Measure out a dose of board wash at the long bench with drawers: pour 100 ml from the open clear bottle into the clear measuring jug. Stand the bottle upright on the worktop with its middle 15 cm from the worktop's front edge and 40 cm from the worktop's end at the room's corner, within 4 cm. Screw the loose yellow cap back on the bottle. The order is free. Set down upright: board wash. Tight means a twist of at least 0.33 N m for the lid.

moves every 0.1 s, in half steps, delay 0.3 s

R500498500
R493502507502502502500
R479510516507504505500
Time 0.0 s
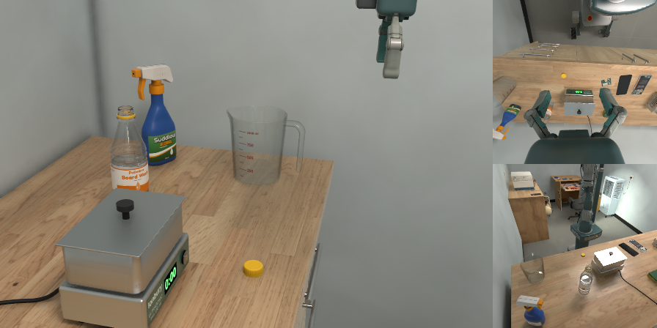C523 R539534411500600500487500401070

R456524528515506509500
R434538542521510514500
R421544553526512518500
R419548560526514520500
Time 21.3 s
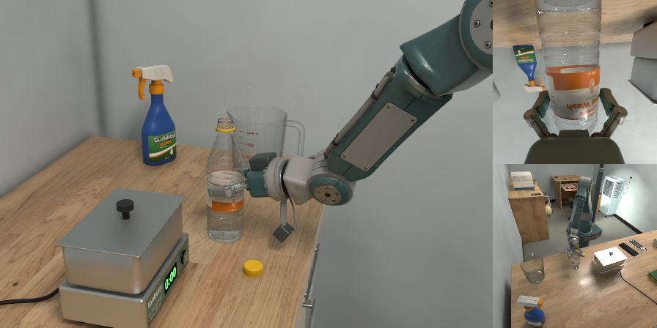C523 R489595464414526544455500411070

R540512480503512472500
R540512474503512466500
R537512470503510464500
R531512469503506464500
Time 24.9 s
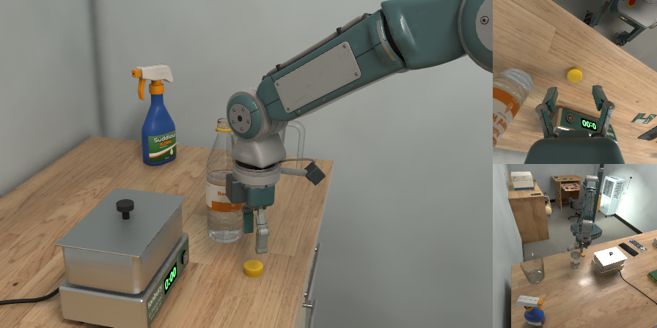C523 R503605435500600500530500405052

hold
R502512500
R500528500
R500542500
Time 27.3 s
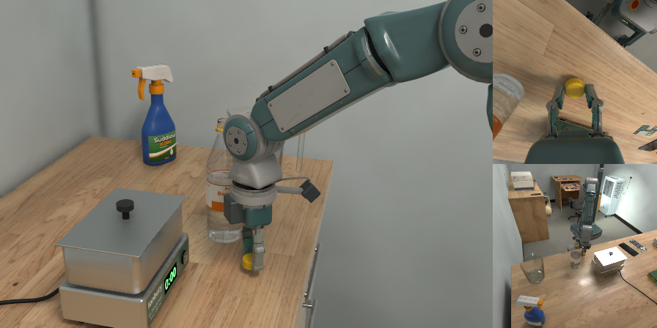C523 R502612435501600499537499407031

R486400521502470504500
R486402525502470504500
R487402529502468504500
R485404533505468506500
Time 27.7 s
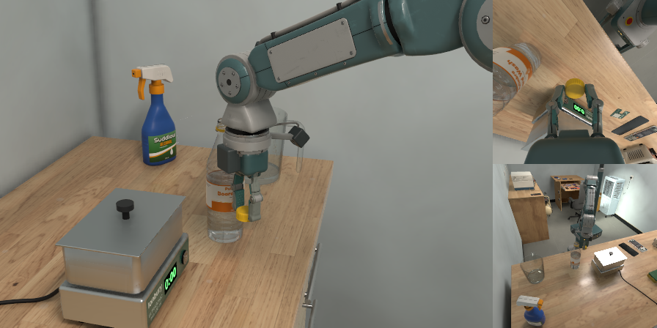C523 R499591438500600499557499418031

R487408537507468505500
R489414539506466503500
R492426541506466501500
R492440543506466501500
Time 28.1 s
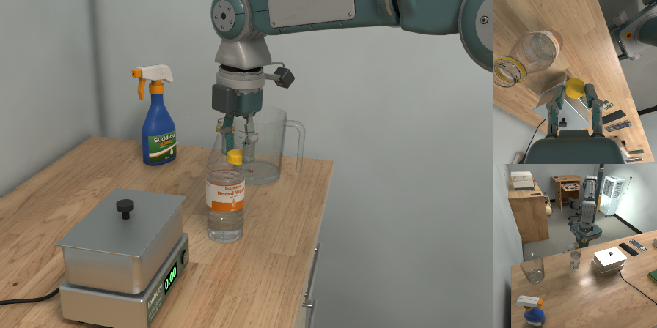C523 R495568445497600502577504436031

R492462543502464500500
R492480543500464498500
R492502543497468494500
R493516539497472492500
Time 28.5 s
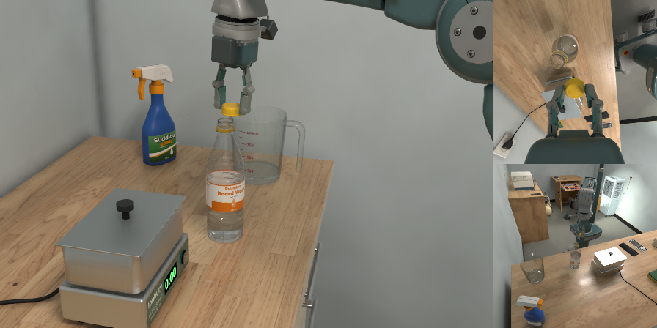C523 R493555454495600504590506458031

R494522527495478494500
R497518514498486496500
R501508506
R502500500500498500500
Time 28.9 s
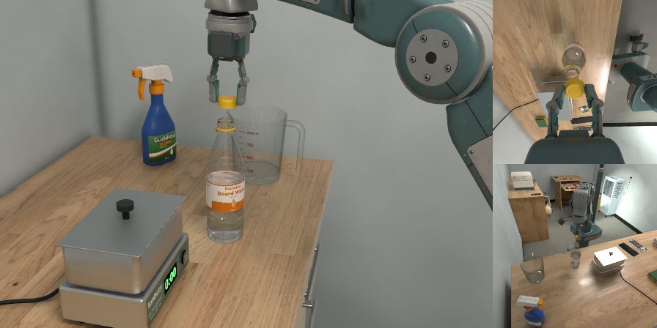C523 R492557462499600501597501476031

hold
hold
hold
hold
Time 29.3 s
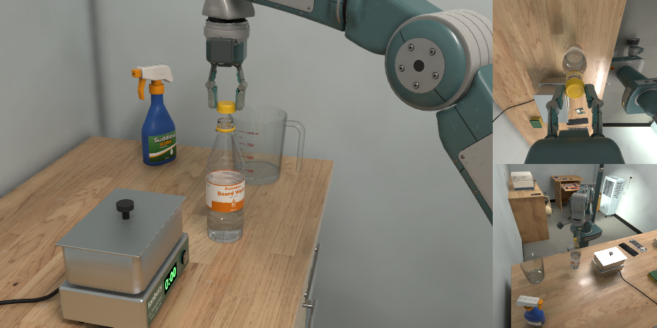C523 R491560463500600500598500481031

hold
hold
R502496496
hold
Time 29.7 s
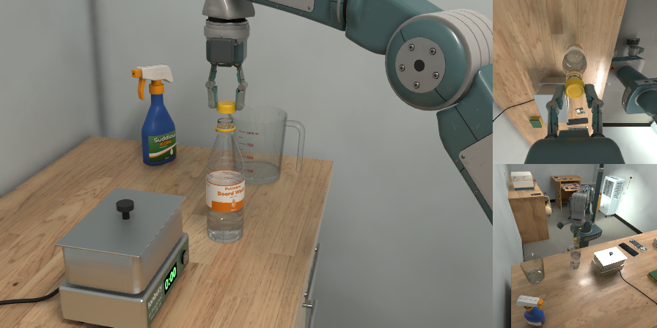C523 R491560463500600500598500481031

hold
hold
R500506496
R500514496
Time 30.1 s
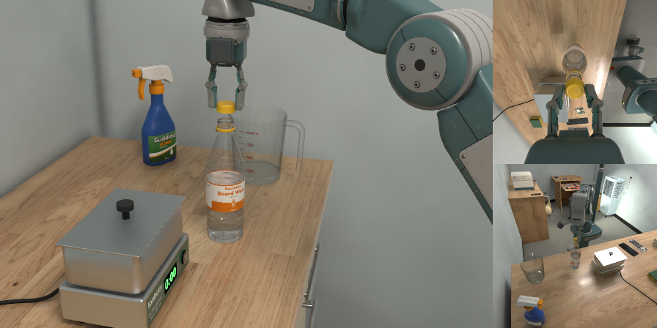C523 R491560463500600500598500481031

R502518496
R502516496
R502516498
R502516498
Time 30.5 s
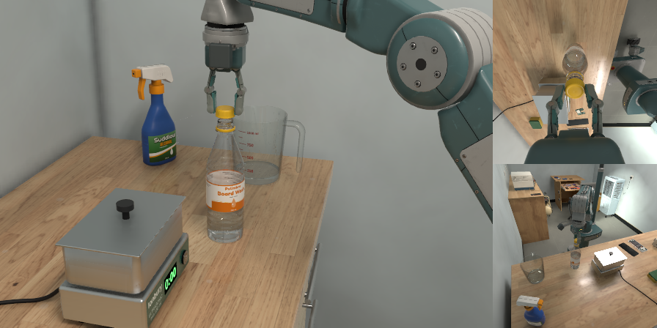C523 R491562463500600500598500481031

R502514498
R502516498
R502518500
hold
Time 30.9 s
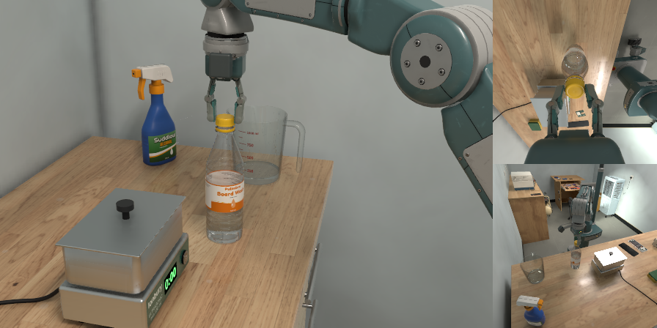C523 R491565462500600500598500481031

hold
R502518502498544500500
R502518502498588500500
R502518500498606498500
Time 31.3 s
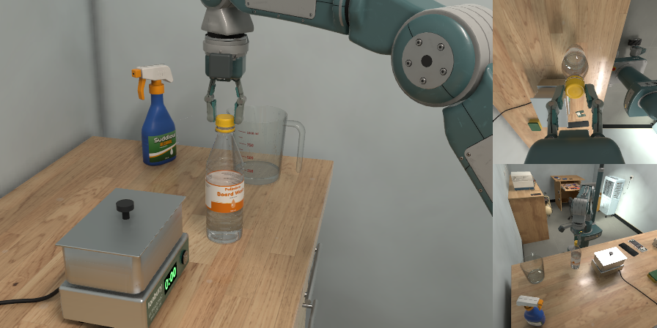C523 R491565462500600501598500481031

R500516500498602498500
R500516502498580500500
R502516502500554500500
R502516502500540500500
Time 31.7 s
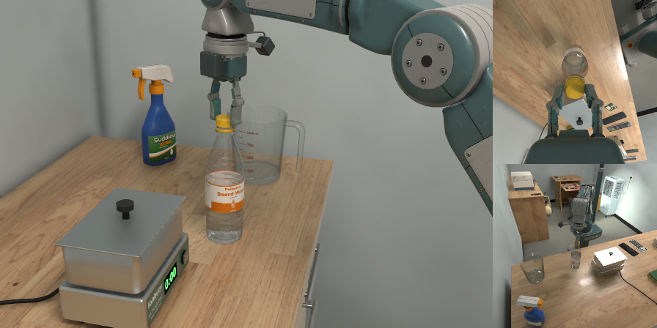C523 R491565462500600500564500423031

R502516500500536498500
R502516502498536498500
R502516502500536500500
R502516502500536500500
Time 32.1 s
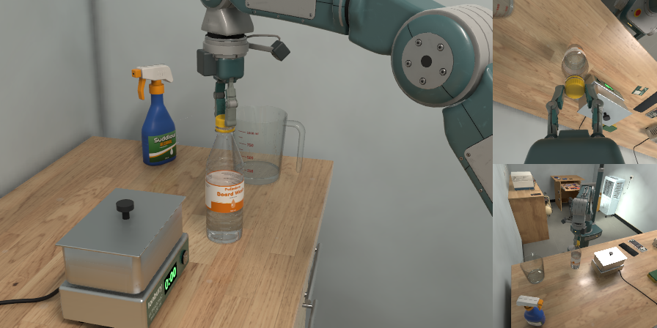C523 R491565462500600500538501407031

R502516500500536498500
R502516502498538498500
R502516502500538500500
R502516500500536500500
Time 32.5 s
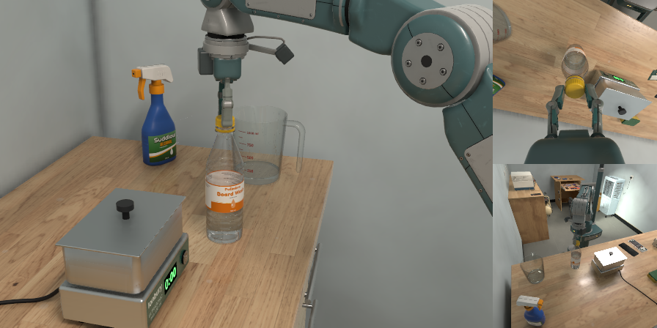C523 R491565462500600500510500400031

R502516500500536498500
R502516502498536498500
R502516502498536498500
R502514500500536498500
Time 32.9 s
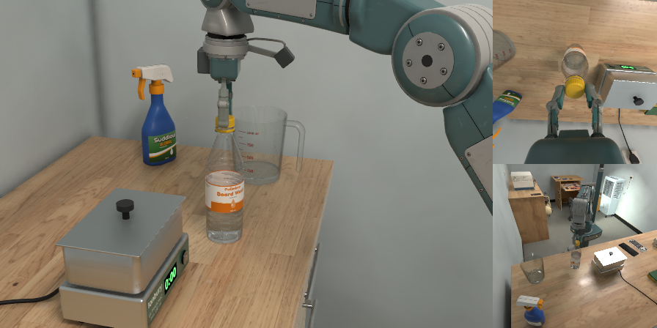C523 R491565462499600501483501401031

R502514500500536498500
R502514500498536500500
R504514502498538500500
R502514500500538498500
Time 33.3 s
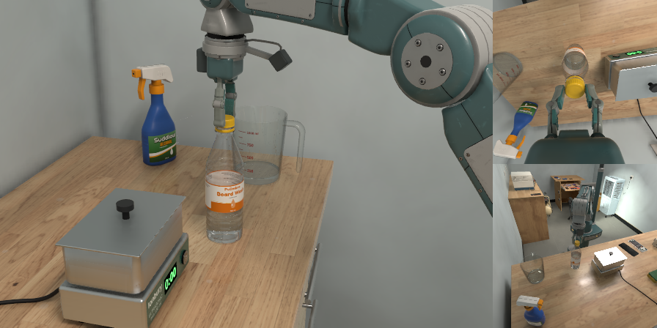C523 R491565462500600501459500409031

R502514500500536498500
R502514500498536498500
R502514502498536500500
R502514502498536498500
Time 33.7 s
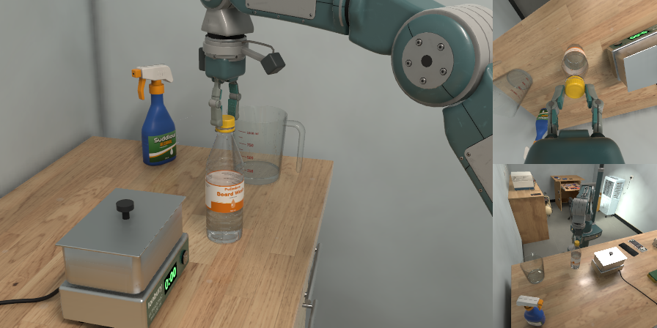C523 R491565462500600501436500423031

R502514500498536498500
R502514500500538500500
R504514500500538500500
R504514500498536498500
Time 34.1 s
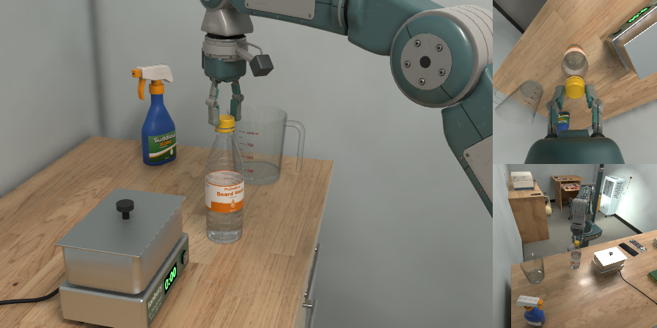C523 R491565462500600500420500439031

R502514500498536498500
R502514500498536498500
R502514500498542498500
R502514500498566500500
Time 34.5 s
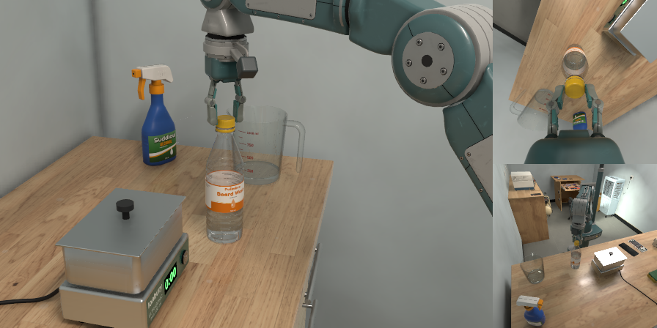C523 R491565462500600501406500466031

R502514500498592500500
R502514500498604500500
R502514500498602500500
R502512500498580500500
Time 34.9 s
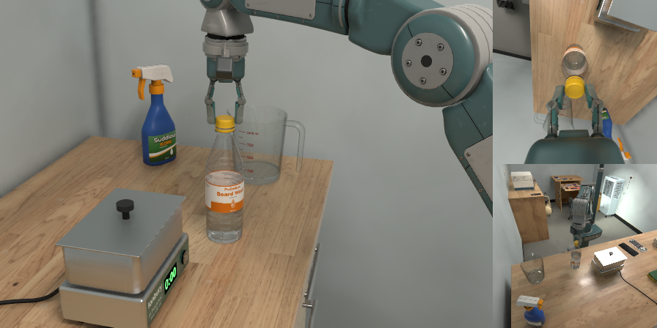C523 R491565462500600501400500502031

R502512500498554500500
R502512500498540500500
R502512500498536500500
R502512500498536500500
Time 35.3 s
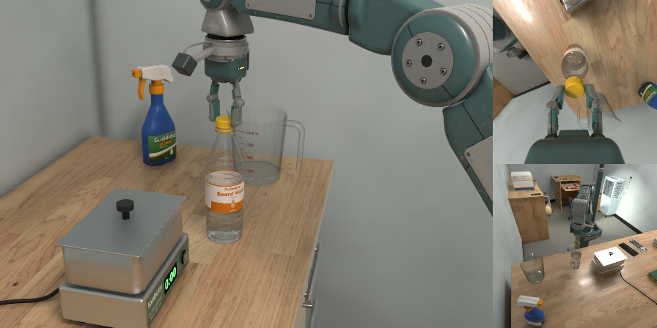C523 R491566462500600501423499564031

R502512500498542500500
R502512500500566498500
R502512500500588498500
R502512500498576500500
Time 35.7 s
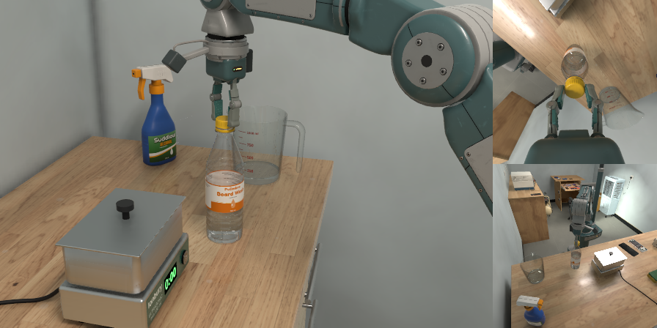C523 R491566462499600500440499580031

R502512502498552500500
R502512500500540500500
R502512500500538500500
R502498500500496500500
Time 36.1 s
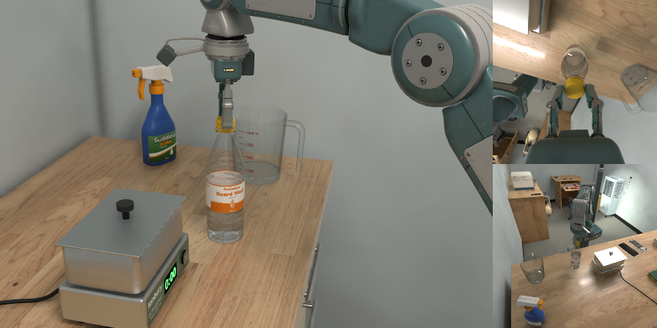C523 R491566462500600500488500599031

hold
hold
hold
hold
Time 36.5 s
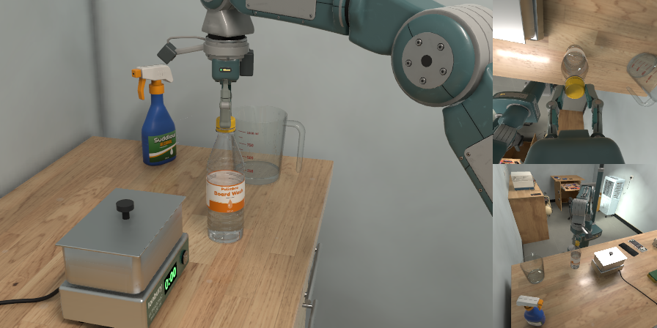C523 R491566463500600501497499600031

R502498498500502500510
R502498498500502500507
hold
hold
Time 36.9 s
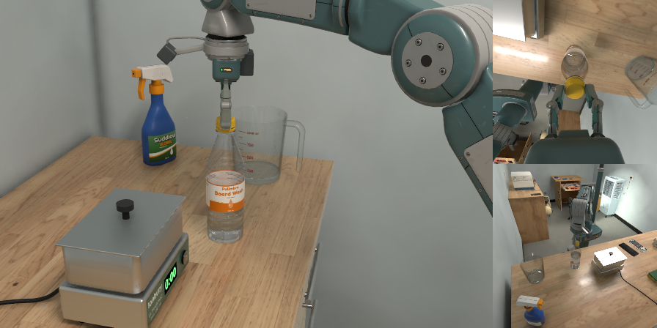C523 R491566463500600500497500600031

R502494498
R502484500500496500500
R504472500500492500500
R504476498
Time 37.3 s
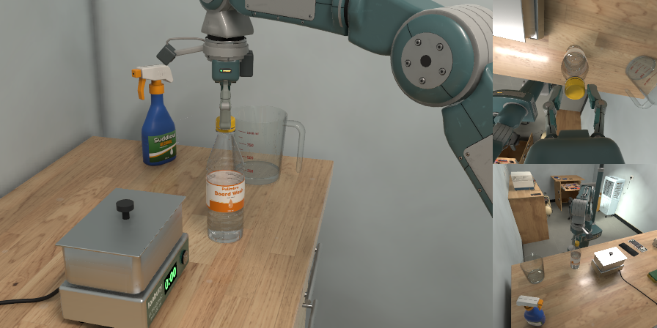C523 R491566462500600500497500600038

R504488498500498500500
R502496498
R502496498500500500479
hold
